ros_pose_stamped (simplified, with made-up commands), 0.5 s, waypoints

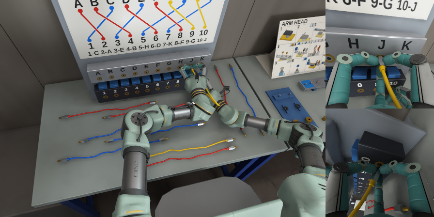R 696 -181 918, 93 36 -4, -11 18 -98, 10, tips 0 -16 130, 9 4 131, -13 4 131. L 702 -131 1044, 99 -12 -2, -8 -81 57, 10, tips 0 15 130, 11 -5 129, -11 -5 130. Base. Camera 74 168 1698, 55 -16 -82, -23 -97 3
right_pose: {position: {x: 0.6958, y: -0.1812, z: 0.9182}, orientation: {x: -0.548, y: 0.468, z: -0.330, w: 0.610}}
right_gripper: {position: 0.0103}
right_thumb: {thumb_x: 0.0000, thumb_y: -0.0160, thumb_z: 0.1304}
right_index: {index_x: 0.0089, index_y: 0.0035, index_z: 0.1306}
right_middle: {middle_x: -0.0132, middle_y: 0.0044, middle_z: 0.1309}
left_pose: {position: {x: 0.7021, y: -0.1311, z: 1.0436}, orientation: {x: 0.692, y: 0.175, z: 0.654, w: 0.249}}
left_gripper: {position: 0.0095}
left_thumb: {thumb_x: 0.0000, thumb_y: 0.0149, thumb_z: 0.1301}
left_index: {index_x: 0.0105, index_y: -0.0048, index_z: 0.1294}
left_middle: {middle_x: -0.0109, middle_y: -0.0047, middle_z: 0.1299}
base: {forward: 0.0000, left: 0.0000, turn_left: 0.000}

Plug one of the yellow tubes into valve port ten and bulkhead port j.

right_pose: {position: {x: 0.6989, y: -0.1819, z: 0.9128}, orientation: {x: -0.549, y: 0.471, z: -0.327, w: 0.608}}
right_gripper: {position: 0.0000}
right_thumb: {thumb_x: -0.0010, thumb_y: -0.0040, thumb_z: 0.1234}
right_index: {index_x: 0.0049, index_y: 0.0025, index_z: 0.1286}
right_middle: {middle_x: 0.0044, middle_y: -0.0085, middle_z: 0.1134}
left_pose: {position: {x: 0.6969, y: -0.1287, z: 1.0444}, orientation: {x: 0.691, y: 0.177, z: 0.655, w: 0.248}}
left_gripper: {position: 0.0000}
left_thumb: {thumb_x: 0.0000, thumb_y: 0.0039, thumb_z: 0.1235}
left_index: {index_x: -0.0054, index_y: 0.0026, index_z: 0.1175}
left_middle: {middle_x: 0.0061, middle_y: 0.0037, middle_z: 0.1169}
base: {forward: 0.0005, left: -0.0002, turn_left: 0.000}
